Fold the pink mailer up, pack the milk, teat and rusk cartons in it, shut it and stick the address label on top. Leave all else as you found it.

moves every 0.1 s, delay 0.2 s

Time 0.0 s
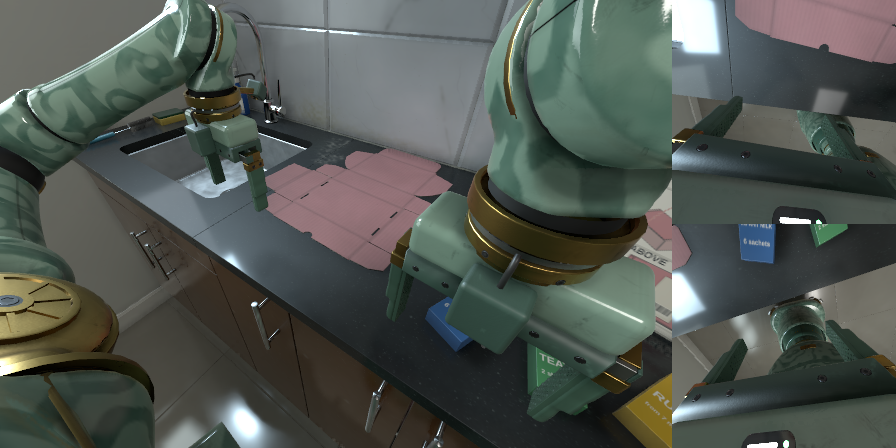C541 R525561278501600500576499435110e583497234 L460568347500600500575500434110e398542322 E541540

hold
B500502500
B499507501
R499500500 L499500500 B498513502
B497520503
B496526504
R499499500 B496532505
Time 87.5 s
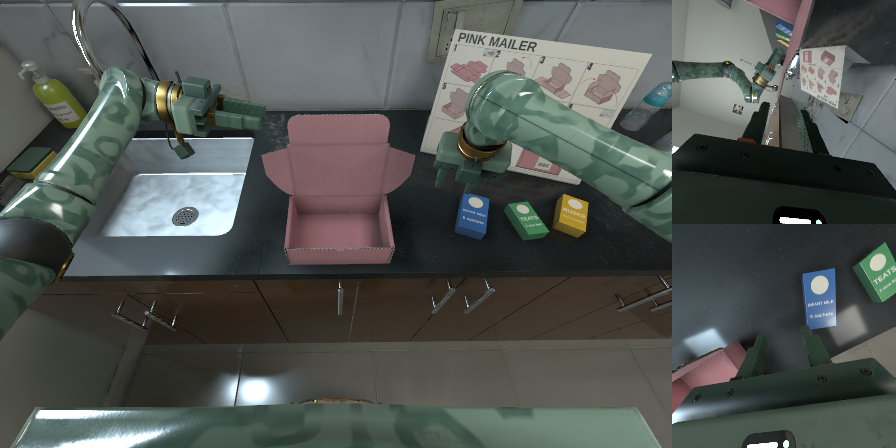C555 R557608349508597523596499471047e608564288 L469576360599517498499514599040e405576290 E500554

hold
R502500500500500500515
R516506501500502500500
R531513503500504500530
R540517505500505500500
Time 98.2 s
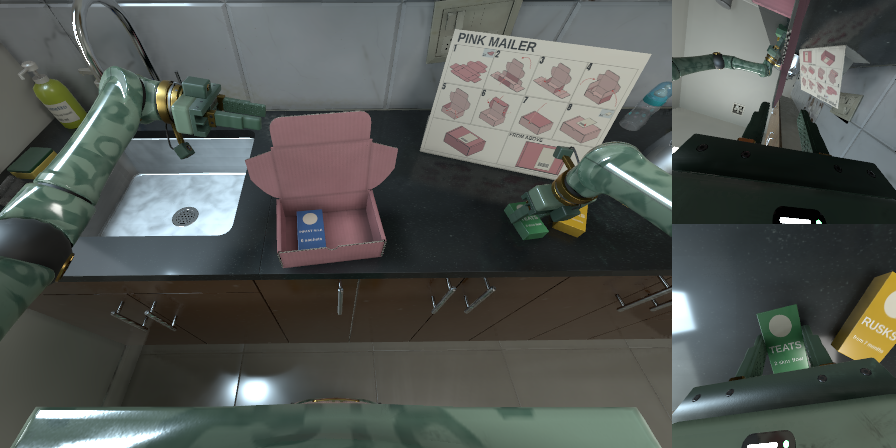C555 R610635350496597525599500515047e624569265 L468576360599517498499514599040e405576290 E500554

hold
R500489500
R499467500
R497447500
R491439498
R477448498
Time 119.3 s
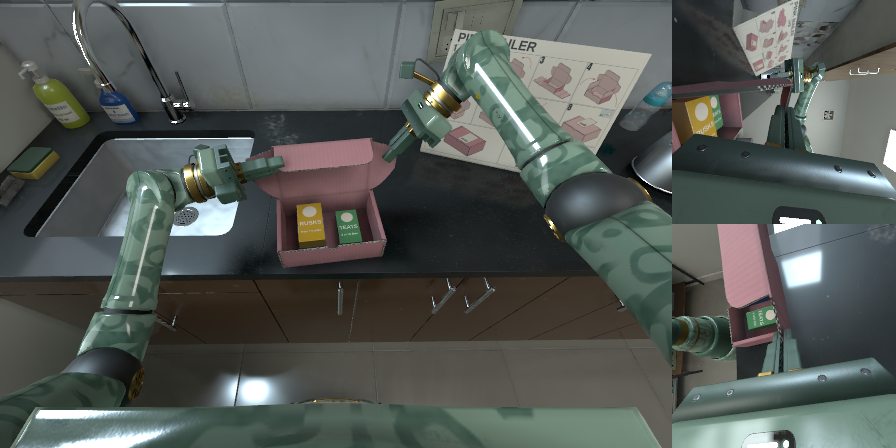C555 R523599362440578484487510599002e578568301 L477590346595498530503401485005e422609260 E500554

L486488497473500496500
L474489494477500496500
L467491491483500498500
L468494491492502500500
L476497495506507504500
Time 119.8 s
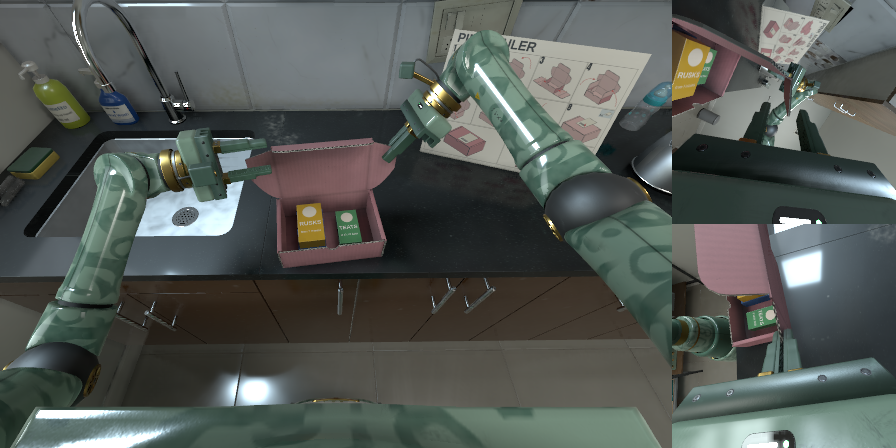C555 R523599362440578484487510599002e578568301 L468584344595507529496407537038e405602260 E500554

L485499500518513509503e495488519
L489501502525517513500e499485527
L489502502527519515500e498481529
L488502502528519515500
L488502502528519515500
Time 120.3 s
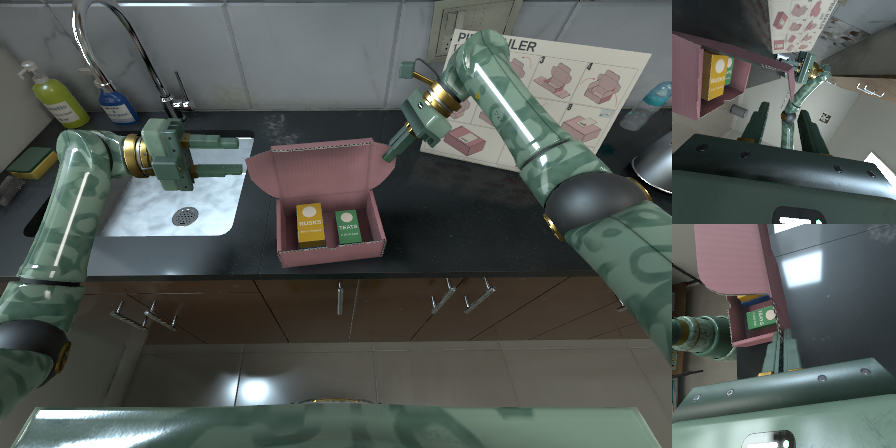C555 R523599362440578484487510599002e578568301 L459584343598516512515402511041e401597266 E500554

L488502503528519516500
L490502505528519516500
L494502506528519515500
L497503507527519515500
L499503507527519516500e511489517
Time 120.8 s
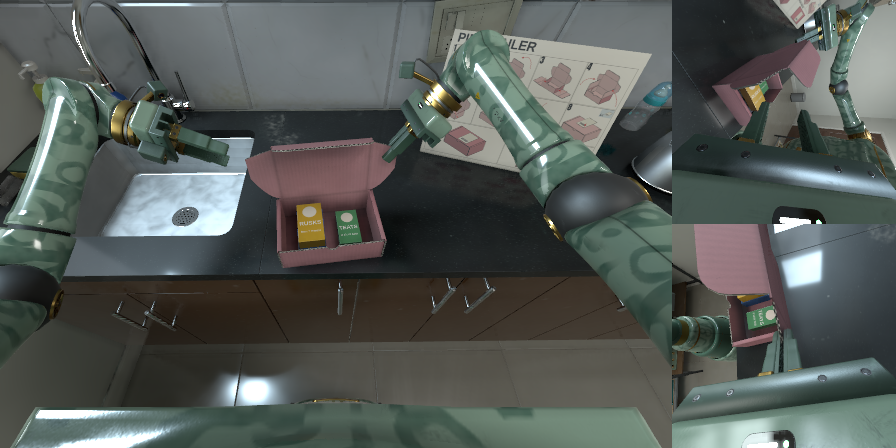C555 R523599362440578484487510599002e578568301 L453585345591542493534419452041e400585279 E500554

L500502508528519516500e513492515
L501502509528519515500e513494512
L500502510527518514500
L499501509524515513500e506496506
L500500507519512511500e502497503
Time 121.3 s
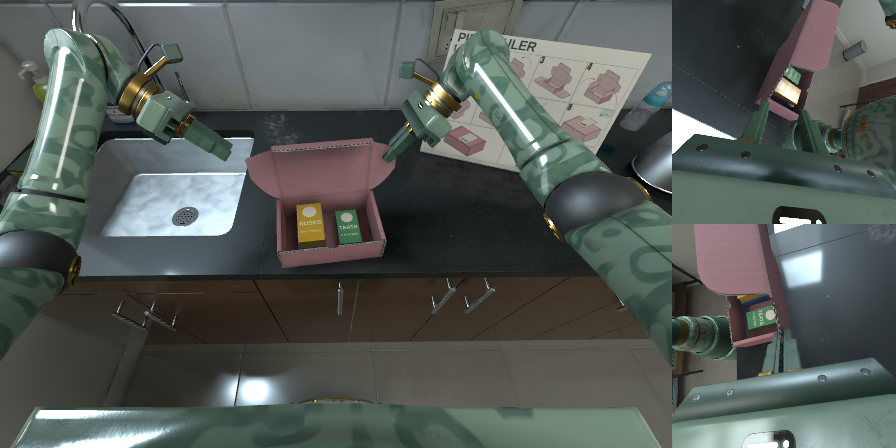C555 R523599362440578484487510599002e578568301 L452587350570571494522471407041e407579289 E500554

L500500504511507506500
hold
hold
hold
L507508500500500500497
L514517500500500500495
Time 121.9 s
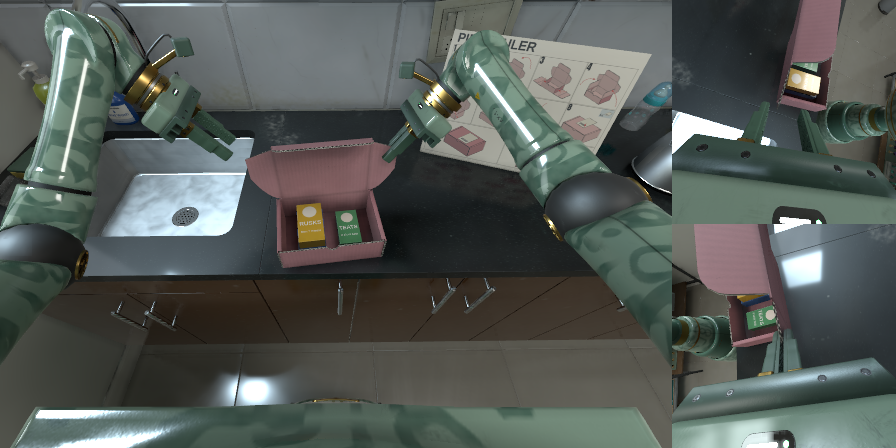C555 R523599362440578484487510599002e578568301 L452587353562578500513490401041e408578290 E500554

L519522501
L519523501
L517520501
L513515500500501500495
L507508500e510506499
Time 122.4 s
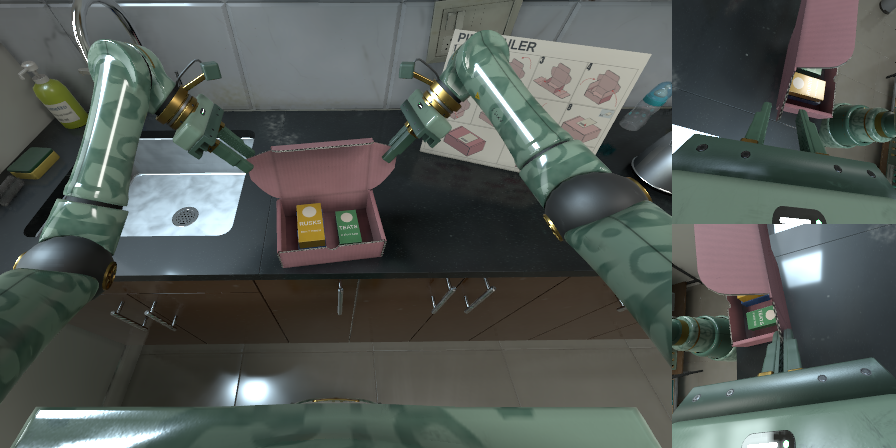C555 R523599362440578484487510599002e578568301 L461598353562578500512490401036e415585289 E500554

L502503500500500500495
hold
L500499499500500501495
L500499499
L500499500500500500495
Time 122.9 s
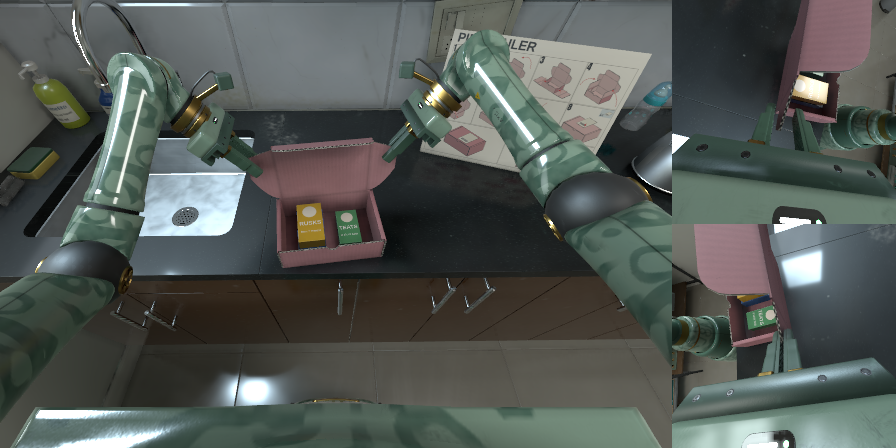C555 R523599362440578484487510599002e578568301 L463600353562578499512490401021e418586289 E500554

hold
L500500499500500500495
L500500499
L500500499500500500497
L500499500
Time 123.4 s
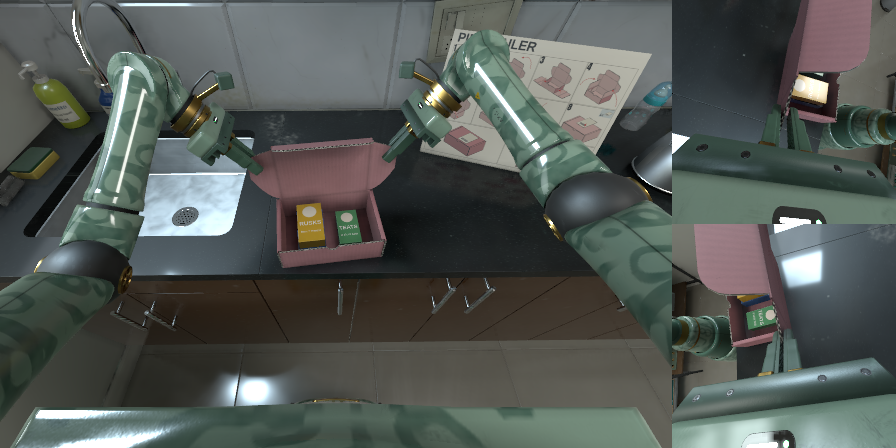C555 R523599362440578484487510599002e578568301 L463600353562579499512489401011e418586289 E500554

L500499500500500500497
hold
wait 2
R500500499500501500500 L500500499501498500500
R501500498502507499500e509513492 L502500498502493501505
R502500496504514499500 L503500498504487501500
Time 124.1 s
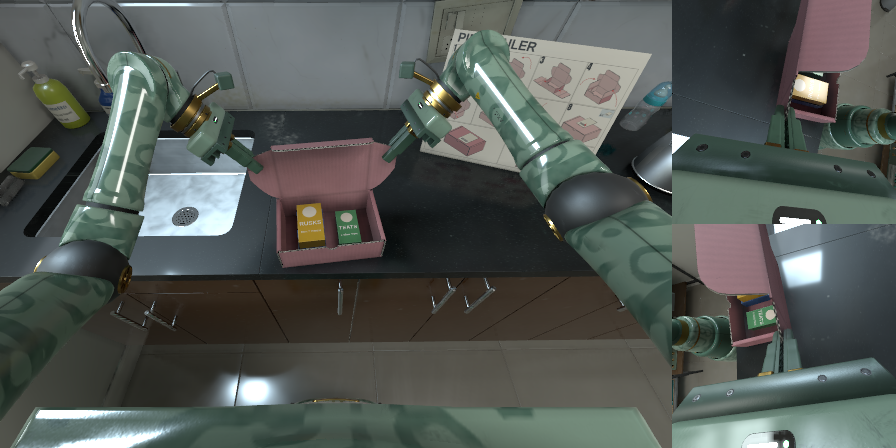C555 R523599362440578484487510599002e578568301 L463600353562578499512490401002e418587288 E500554

R503500494505519499500 L505500497505483501500
R503500494505520499500 L506500497506482501500
R502500494505520500500 L506500497505481501500e510520481
R501500494505521500500 L506501497505481500500
R501500494505521500500 L507501497506481500500
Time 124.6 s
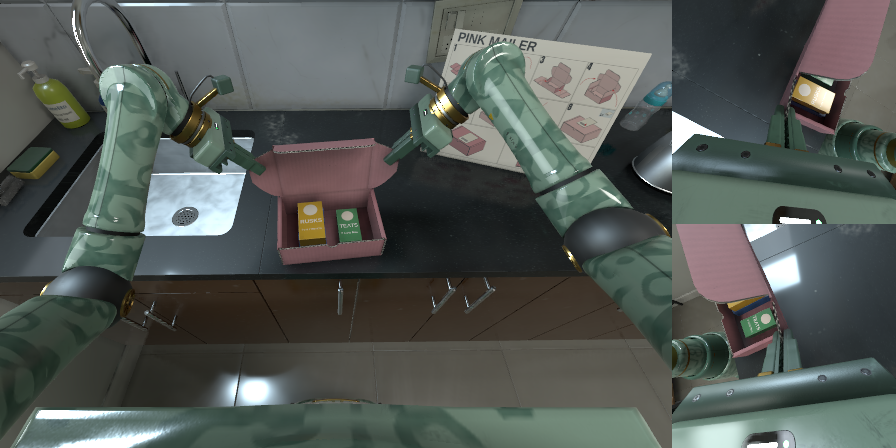C555 R524599360439579505513504599002e587577293 L464600352558579519534497406003e418594282 E500554

R500500494505520501500 L507502497506482500500
R500501495505520501500 L507502498505482499500
R500501496505520501500 L508502498505481499500e519516482
R499501496505520502500e499516485 L508503499505481499500e521515482
R499501496505520502500 L508503499506482498500e520513481
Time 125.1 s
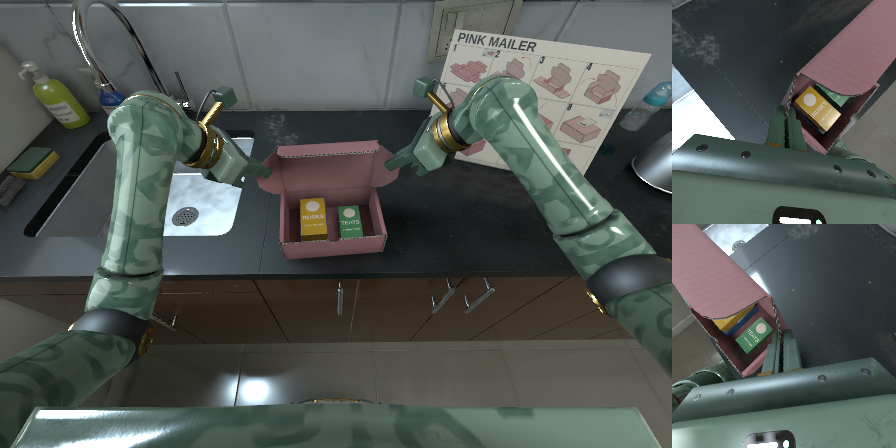C555 R525599357446576535549495587002e595586283 L467600351547576545565505424003e424603272 E500554

R498501496505520502500 L508503499506482498500
R498501496505520502500 L508504499505482498500
R498502497505520503500 L508504499505482497500
R497502498505519504500 L508504500505483497500
R497502498505519504500 L508504500505483496500
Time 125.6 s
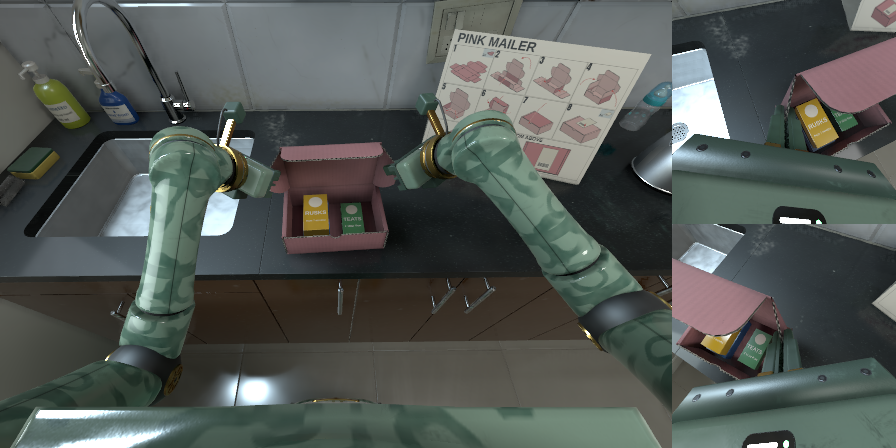C555 R524600355461570560579492561002e593594275 L471601350529569566587509452003e435610263 E500554

R497502498505520504500 L508504500505483496500
R497502499505520504500 L509504501505483496500
R498502499505519504500 L509505502506483495500
R498502499506519505500 L508507502508485495500
R498504498508518505500 L507508500510488496500
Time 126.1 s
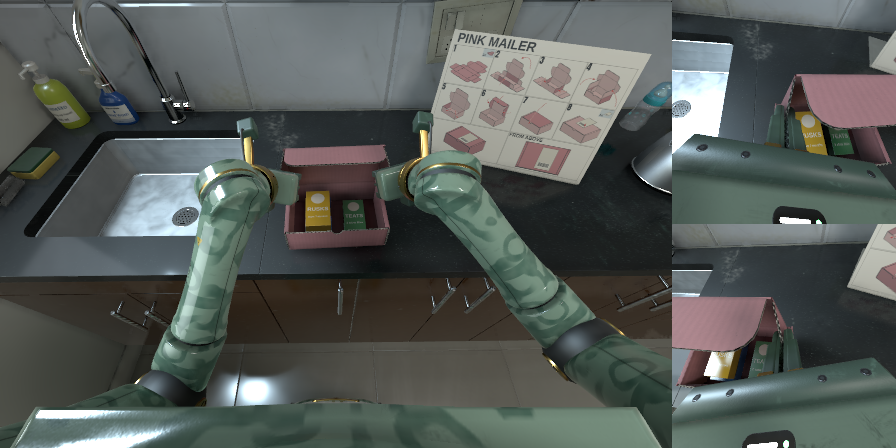C555 R523602354484561578597495523002e579605268 L475602351507559580599504488003e447613254 E500554

R500507497512512504500 L505511499514493498500
R502510495516506502500 L504513498517498499500
R502511493519503500500 L502515495518501501500
R501512492520502500500e518502481 L500515493518501501500e473503481
R500513491520500499500 L499516492518500501500e479502481
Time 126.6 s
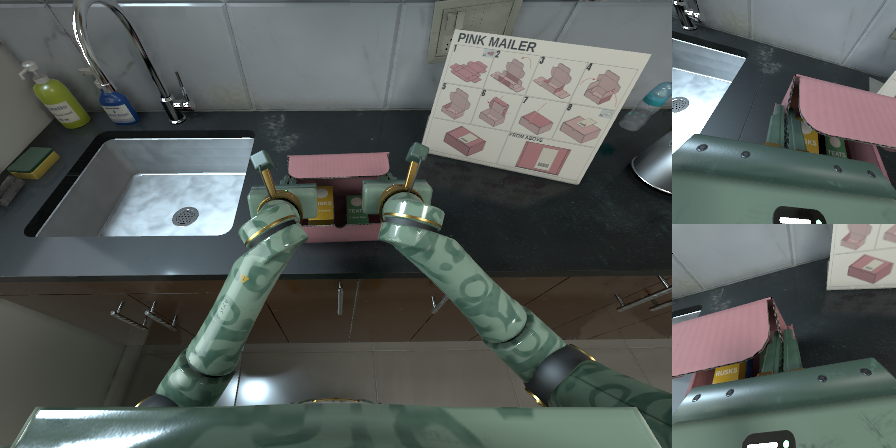C555 R523605353499543590600501501002e577609260 L478605351497539592600499503003e442615246 E500554

R500513492520500499500 L499516492518500501500e488501483
R500512493518500499500 L500515493515500501500e494501486
R500509494515500499500 L500512494512500500500e498501491
R500504496509500500500 L501508496506500500500e500500496
hold
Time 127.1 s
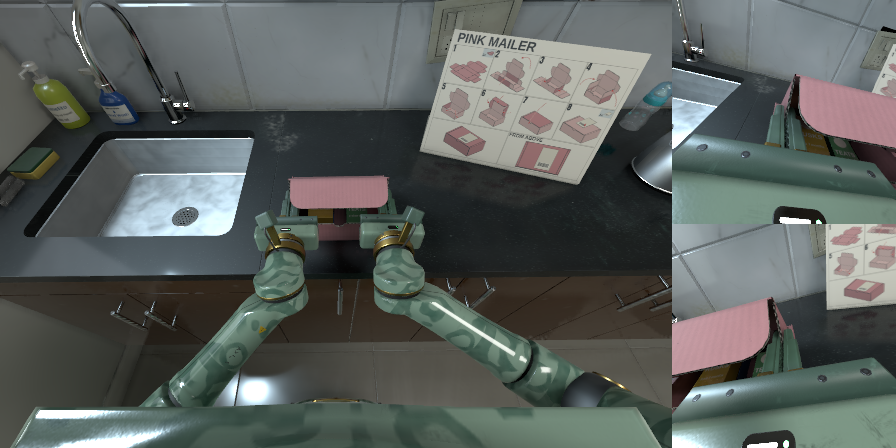C555 R523612349500508600600501500002e584610252 L478612347498505600600499502003e433616237 E500554

hold
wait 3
R499498499
hold
hold
hold
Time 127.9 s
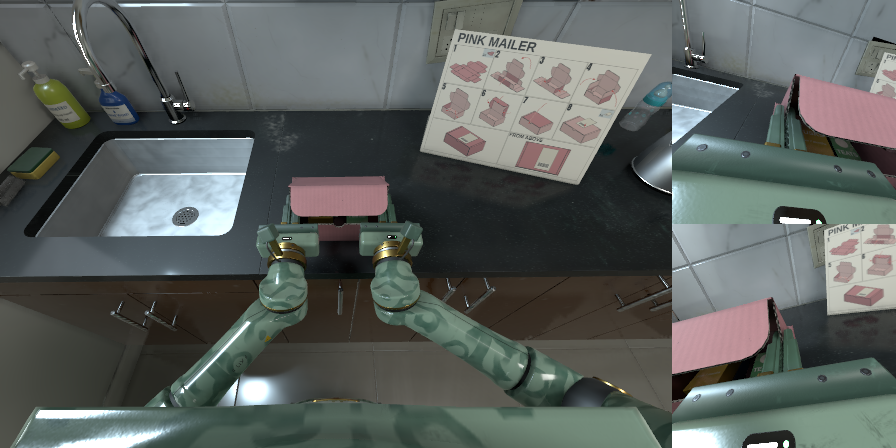C555 R523613348500501600600501500002e584610250 L478614346498499600600498502003e432616236 E500554

L501502485499500501522
L500502472499500501514
L491498463499504500500
R500499500 L481494465498509500495
L477489484493513498500
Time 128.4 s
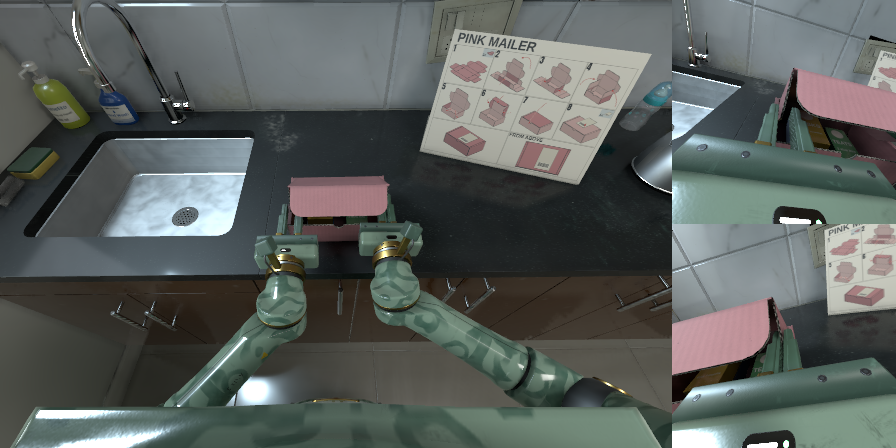C555 R523613347500501600600501500002e584610250 L477614337501500600600499499017e428616228 E500554

L478483505488515497497
L484479516484515496500
L491479519480513495500e451475552
L497480520477511495497e460471560
L504482523473511496500e472465568
